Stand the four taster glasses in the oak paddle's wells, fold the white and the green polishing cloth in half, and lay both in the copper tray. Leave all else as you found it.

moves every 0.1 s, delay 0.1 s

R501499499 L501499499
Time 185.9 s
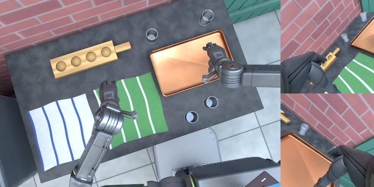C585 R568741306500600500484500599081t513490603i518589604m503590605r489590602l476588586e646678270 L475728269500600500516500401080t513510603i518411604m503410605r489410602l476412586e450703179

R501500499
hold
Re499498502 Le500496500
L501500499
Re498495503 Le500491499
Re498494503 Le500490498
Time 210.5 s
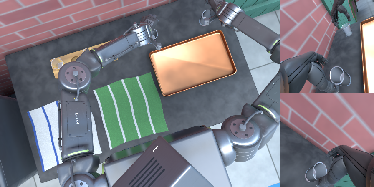C585 R574754362500600500483500599067t512500604i517579606m504579605r490579602l477579590e619678284 L511754341500600500458500409066t513500605i518421606m503421605r490421602l476420590e450678274

hold
hold
R502506496 L501506496e502510497
R504513493 L503514494e504520494
R504523493 L503524493e507529491
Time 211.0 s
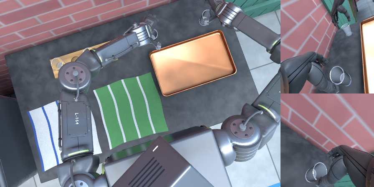C585 R574754362500600500483500599067t512500604i517579606m504579605r490579602l477579590e619678284 L511754341500600500458500409066t513500605i518421606m503421605r490421602l476420590e450679274

R503529495 L502529495e511531490
R501528498 L501528497e512528491
R500523498 L499523498e511522492
R499513499 L499513498
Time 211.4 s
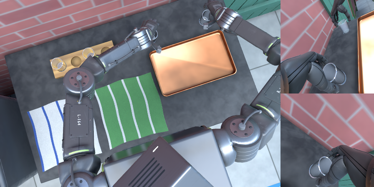C585 R576763361500600499483501599067t512500604i517579606m504579605r490579602l477579590e617681284 L512763340500600500458500409066t513500605i518421606m503421605r490421602l476420590e453688271

R499506498
L500501498
hold
hold
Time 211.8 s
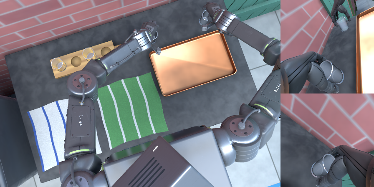C585 R576767361500600500483500599067t512500604i517579606m504579605r490579602l477579590e616683284 L512766340500600500458500409066t513500605i518421606m503421605r490421602l476420590e454691270

hold
Rt500506500i500496500m500495500r500495500l500494501 Lt500495500i500503500m500505500r500505500l500505502
Rt500512500i500491500m500489500r500489500l500489501 Lt500489500i500509500m500511500r500511500l500511502
Rt500513500i500490500m500488500r500488500l500488501 Lt500489500i500510500m500512500r500512500l501512502
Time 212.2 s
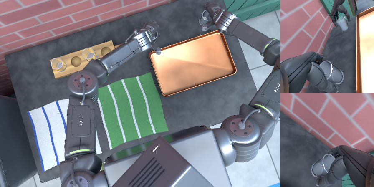C585 R576767361500600500483500599062t512502604i517577606m504576605r490576602l477575592e616683284 L512767340500600500458500409062t513498605i518423606m504423605r490423602l476422591e454691270

Rt500511500i500490500m500489500r500490500l500495499 Lt500489500i500509500m500511500r500510500l500505500
Rt500504500i500497500m500495500r500495500l500498499 Lt500497500i500508500m500505500r500505500l500503499
Rt501500500i500501500m500499500r500497500l500499500 Lt500502500i500504500m500501500r500503500l500502500
Rt501509499i500498499m500499499 Lt500496499i500501499m500502499r500503500l500504500
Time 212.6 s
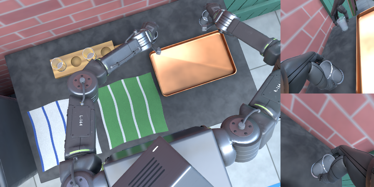C585 R576767361500600500483500599045t513510605i517569606m504567606r490565602l477566592e616683284 L512767340500600500458500409045t513491605i518433606m503433606r490435602l477432592e454691270

Rt501517498i500493499m500496499 Lt501485498i500503499m500503499l500503500
Rt501522496i500489498m500494498 Lt501477497i499507499m500506499
Rt500519496i500489499 Lt501478497i499509499m500507499
R499494498t500520495i500487498m500491498r500497500l500498500 L499494498t501479496i499513498m500510498r500502500l500502500
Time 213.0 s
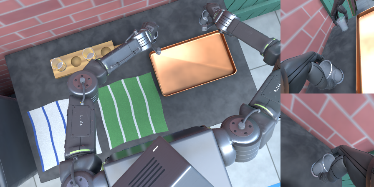C585 R576767361500600500483500599043t513513604i518569605m503568605r490564602l477565592e616683284 L512767340500600500458500409043t513488604i518431605m503433606r490437602l477436592e454691270

R497485498t501520496 L499485498m500511498r500503500l500503500e494500500
R491474496l500498500 L499471498t500480496e488495501
R480465492 L499457498l500501500
R466464487500498500500 L497444498
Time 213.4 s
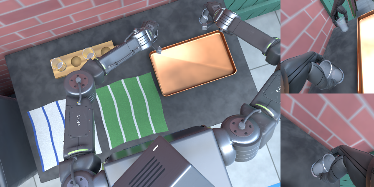C585 R574762360500600500483500599042t512513604i518568605m503567605r490561602l477563592e617682284 L512761340500600500458500409042t513488605i517432605m503434606r490440602l477438592e452691270

R454470483500493500500 L495437497
R446481480500490500500 L484442494499498500500
R440489479500488500500 L468455489499494500500e462475496
R437494478500488500500 L452472484499491500500e454484488
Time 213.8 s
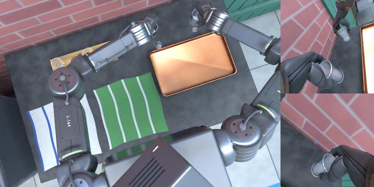C585 R559753355500600500476500597042t512513604i518568605m503567605r490561602l477563592e617679285 L510742339500600500460500409042t513488605i517432605m503434606r490440602l477438592e444683271

R435497477500489500500 L441486480500488500500e450491481
R435498477500489500500 L436495478500487500500e449495475
R435499477500490501500 L434499477500487500500e451497471
R436499477500490501500 L434500477499487500500e453496468
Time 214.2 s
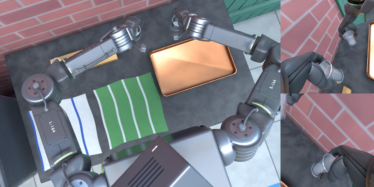C585 R538752348501600500464500593042t512513604i518568605m503567605r490561602l477563592e610684290 L491737333500600500472500404042t513488605i517432605m503434606r490440602l477438592e427678266

R436499478500490501500 L434500477499487500500t499479496m501510498e456496466
R436499478500490500500 L434500477499487500500e459496464
R436499477500490500500 L434501477499488500500e462496462
R436499477501490500500 L434501477500488500500e465494461
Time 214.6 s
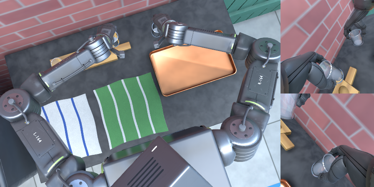C585 R516752341500600500453500588042t512513604i518568605m503567605r490561602l477563592e598689295 L469737326500600500487500401042t512488605i517432605m503434606r490440602l477438592e412677254

R436499477501490500500 L435500478500487500500
R436499477500490501500 L435500478500487500500
R437499478500489501500 L436499478499487500500
R438499478500488501500 L438503478499488500500
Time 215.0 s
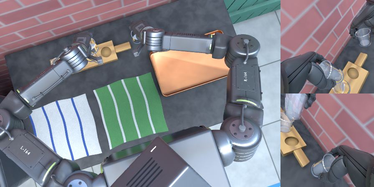C585 R494752334500600500443500582042t512513604i518568605m503567605r490561602l477563592e583693299 L446737319501600500501500400042t512488605i517432605m503434606r490440602l477438592e400675240

R439500478501487500500 L443510480500488501500e484496467
R440502478500489500500 L454524484500490501500
R442504479 L470539489
R450505483500497501500 L485544494
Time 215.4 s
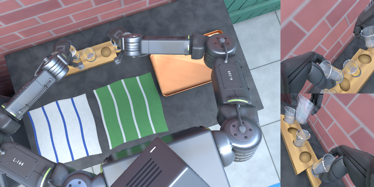C585 R473753327501600500432500574042t512513604i518568605m503567605r490561602l477563592e566695301 L428742313500600500514500401042t512488605i517432605m503434606r490440602l477438592e394674228

R462505486 L495539497
R477504491 L500526498
R489502494 L502513498
hold
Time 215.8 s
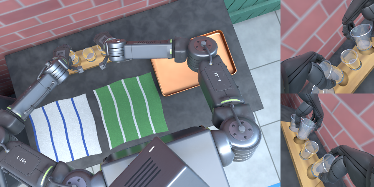C585 R460755323500600500431500573042t512513604i518568605m503567605r490561602l477563592e552697299 L425754312500600500515500401042t512488605i517432605m503434606r490440602l477438592e395680228

L502500499
hold
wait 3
R503499500 L503498500
R504499500
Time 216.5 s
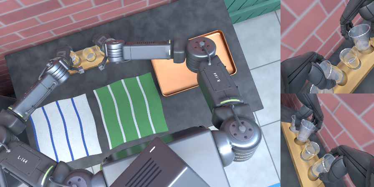C585 R459755323500600500431500573042t512513604i518568605m503567605r490561602l477563592e550697299 L425755312500600500515500401042t512488605i517432605m503434606r490440602l477438592e395681228

hold
L502499500
hold
hold
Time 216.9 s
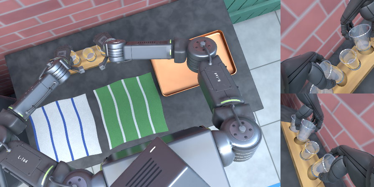C585 R460755323500600500431500573042t512513604i518568605m503567605r490561602l477563592e551697299 L426755312500600500515500401042t512488605i517432605m503434606r490440602l477438592e395681228

R503505499 L501505498
R504511498 L500511496
R504514498 L500514496
R503513498 L501513497
R502511498t502521496i498488499 L501511499
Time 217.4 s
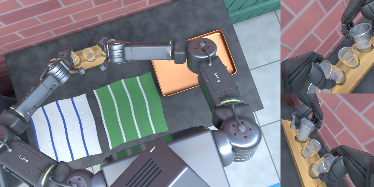C585 R461758323500600500431500573042t512513604i518568605m503567605r490561602l477563592e551698298 L425758311500600500515500401042t512488605i517432605m503434606r490440602l477438592e396682228

R501510499 L501509499
R501510499 L501509499e503503505
R501509499 L501508499
L501505499
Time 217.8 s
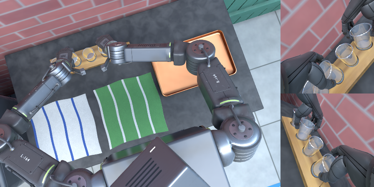C585 R461762323500600500431500573042t513513604i516569605m503567605r490561602l477563592e551700297 L425762311500600500515500401042t512488605i517432605m503434606r490440602l477438592e397684228

L502502499
hold
hold
hold
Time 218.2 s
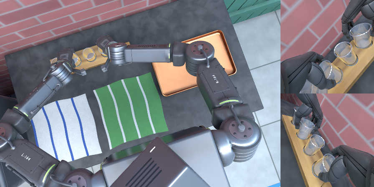C585 R461764322500600500431500573042t513513604i516569605m503567605r490561602l477563592e550700297 L425764311500600500515500401042t512488605i517432605m503434606r490440602l477438592e397684229

R501500499t500516497i500490499m501493499 Lt501484497i500509499m501508498
Rt500505500i500497500m500498500 Lt500495500i500503500m500503500
Rt500499500i500501500m500501500r500501500l500501500 Lt500501500i500499500m500499500r500499500
Rt500499500i500501500m500501500r500502500l500502500 Lt500501500r500498500l500498500
Rt500499500i500502500m500502500r500503500l500503500 Lt500501500i500498500m500498500r500497500l500497500
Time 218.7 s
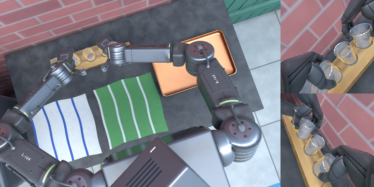C585 R461764322500600500431500573045t513512605i517570605m503569605r490561602l477563592e550700297 L425764311500600500515500401045t512490605i518431605m503432606r490440602l477438592e397684229

Rt500498500i500502500m500502500r500503500l500503500 Lt500502500i500498500m500498500r500497500l500496500
Rt500493500i500506500m500506500r500507500l500507500 Lt500506500i500494500m500494500r500493500l500493500
Rt500488500i500511500m500510500r500514500l500512499 Lt500510500i500489500m500490500r500484500l500486499
Rt500484500i501514500m500515500r500519500l500515497 Lt500514499i500488500m500486499r500480500l500483497
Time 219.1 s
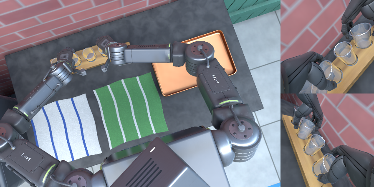C585 R461764322500600500431500573053t513508605i517574605m503573605r490567602l477569592e550701296 L425764311500600500515500401053t512493605i518427605m503428606r490434602l477432592e397684229

Rm500510500r500516500 Lt501511500i500490500m500489499r500483500l500487496
Ri501503500l500507497 Li500495500l500493497
Rt500499500l500504498
R501498500
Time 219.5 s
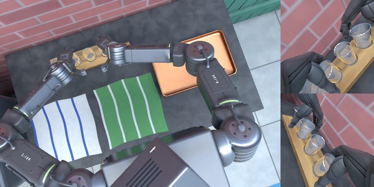C585 R461764322500600500431500573079t513494604i518586605m503584606r490585603l477583589e550701296 L425764311500600500515500401078t513506605i518415605m503416605r490415603l476417589e397684229

R501490500
R503480500m501500500 L501498500
R508466502 L503491500
R517458504 L506482502
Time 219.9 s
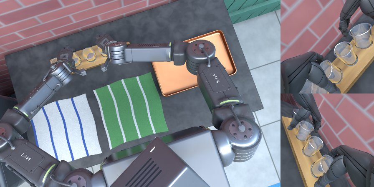C585 R461760322500600500431500573078t513494605i518585606m503585606r490585603l477584588e551699297 L425763311500600500515500401078t513506605i518415605m503416605r490415603l476416588e397684229

R533464510500504500500 L516473506
R547476516500509500500e541492508 L528469512
R558489520500511500500 L542472519500499500500
R563495522500512500500 L552479524500498500500e520502537
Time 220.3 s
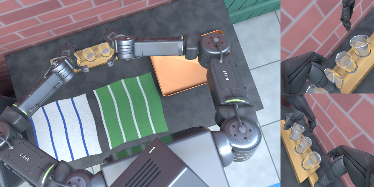C585 R472749326500600501436499577078t513494605i518585606m504585606r490585603l477584588e561694301 L431755314500600500515500401078t513506605i518415605m503416605r490415603l476416588e397682230

R565498522500511500500 L557488527e527506542
R565499522500511499500 L560494528501498500500e533510543
R565499522500511499500 L560497528e538512543
R565499521501511500500 L560499527e542513541
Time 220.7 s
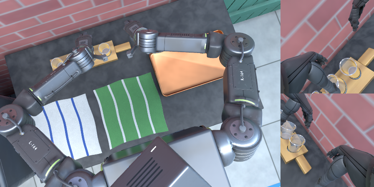C585 R493749334500600501446499584078t513494605i518585606m504585606r490585603l477584588e578693301 L450751323500600500518500402078t513506605i518415605m503416605r490415603l476416588e405684243

R564500521501511500500 L560503527501499500500e546513539
R564500521500511500500 L559509526501498500500e550514535
R562503521500511500500 L552518523e551516530
R559508520500512500500 L543526519
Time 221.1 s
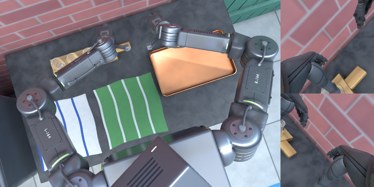C585 R515749341499600501458499591078t513494605i518585606m504585606r490585603l477584588e595689297 L470753333500600500519500402078t513506605i518415605m503416605r490415603l476416588e419688256

R547522515 L528529512
R533535510 L515526506
R517538505 L504517501
R506532501
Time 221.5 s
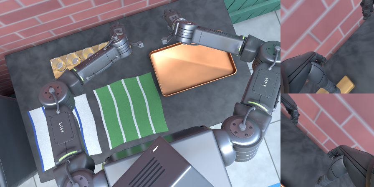C585 R531757347499600501466499594078t513494605i518585606m504585606r490585603l477584588e603688292 L480762337500600501520501402078t513506605i518415605m503416605r490415603l476416588e433694262

R501519499 L499503499
hold
hold
L500499498
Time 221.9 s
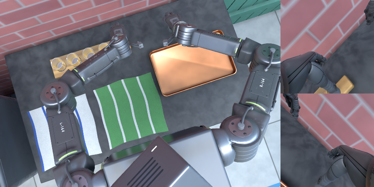C585 R532763347499600501466499594078t513494605i518585606m504585606r490585603l477584588e602691291 L479764337500600501520501402078t513506605i518415605m503416605r490415603l476416588e434695262

hold
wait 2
L499499499
R497499498 L498499498
L497499498
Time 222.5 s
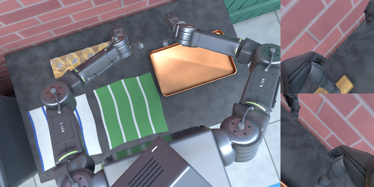C585 R532763347499600501466499594078t513494605i518585606m504585606r490585603l477584588e602692291 L480764337500600501520501402078t513506605i518415605m503416605r490415603l476416588e434695262

hold
hold
hold
hold
B497500500
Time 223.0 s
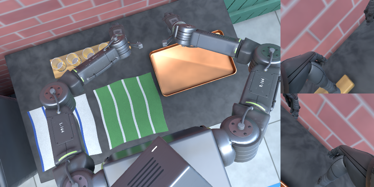C585 R531763347499600501466499594078t513494605i518585606m504585606r490585603l477584588e602692291 L479764337500600501520501402078t513506605i518415605m503416605r490415603l476416588e433695261

B486500501
B471500502
B459500503
B457500503
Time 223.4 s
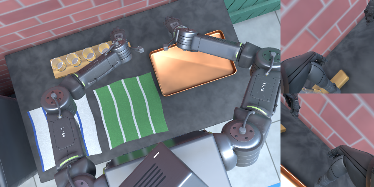C585 R532764340500600501465499594078t513494605i518585606m504585606r490585603l477584588e604692286 L481764330500600500520500402078t513506605i518415605m503416605r490415603l476416588e435695255

B465500502
B481500501
B491502501
B489508503
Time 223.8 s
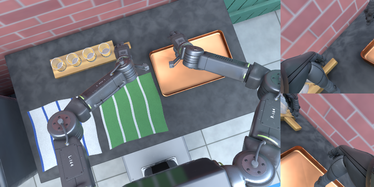C585 R536762326499600502465498594078t513494605i518585606m504585606r490585603l477584588e607692273 L485762315500600502521502402078t513506605i518415605m503416605r490415603l476416588e439695241

B478515506
B466522509
B456527511
B450531513
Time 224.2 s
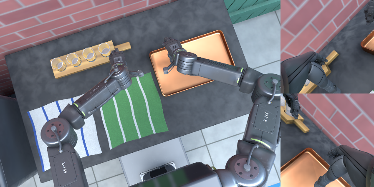C585 R530764316499600501463499593078t513494605i518585606m504585606r490585603l477584588e604692264 L478764305500600501523501403078t513506605i518415605m503416605r490415603l476416588e435695230

B446534514
B446534514
R499501502 B448533513
B452530512
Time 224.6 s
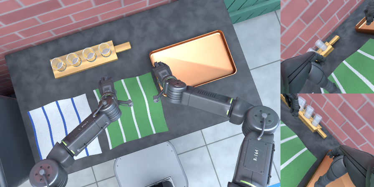C585 R518763289499600501459499591078t513494605i518585606m504585606r490585603l477584588e594692242 L467764276500600501527501404078t513506605i518415605m503416605r490415603l476416588e428695201

B458527510
B467521508
B477514506
B489507503
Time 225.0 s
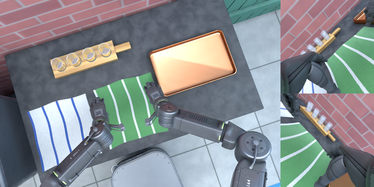C585 R511763269499600502457498590078t513494605i518585606m504585606r490585603l477584588e587692223 L460763254500600501529501404078t513506605i518415605m503416605r490415603l476416588e423695177

hold
hold
hold
hold
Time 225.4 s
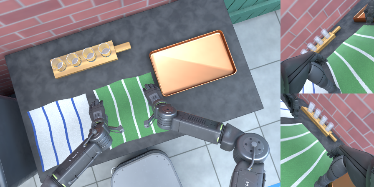C585 R510764269499600501456499590078t513494605i518585606m504585606r490585603l477584588e586692220 L459764254500600501530501404078t513506605i518415605m503416605r490415603l476416588e422695173

hold
hold
hold
hold
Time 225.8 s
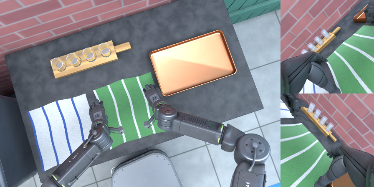C585 R510763268499600501456498590078t513494605i518585606m504585606r490585603l477584588e587692220 L460763253500600501530501404078t513506605i518415605m503416605r490415603l476416588e422695173

hold
hold
hold
hold
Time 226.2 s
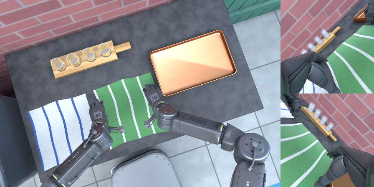C585 R510763268499600501456499590078t513494605i518585606m504585606r490585603l477584588e586692220 L460764253500600501530501404078t513506605i518415605m503416605r490415603l476416588e422695173

R502506499 L503506499
R505514499 L506514499
R508522499 L508522499
R508526500500501500500 L508526499
